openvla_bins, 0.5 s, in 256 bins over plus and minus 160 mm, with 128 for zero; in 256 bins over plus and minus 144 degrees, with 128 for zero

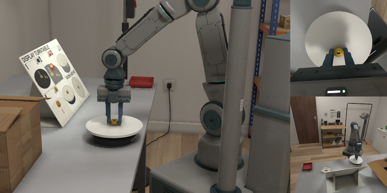R -108 83 1431, -2 95 30, 100 3 -4, 28. Base. Camera 580, 2 -95 -30

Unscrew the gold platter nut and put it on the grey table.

128 128 128 129 76 111 0 128 128 128
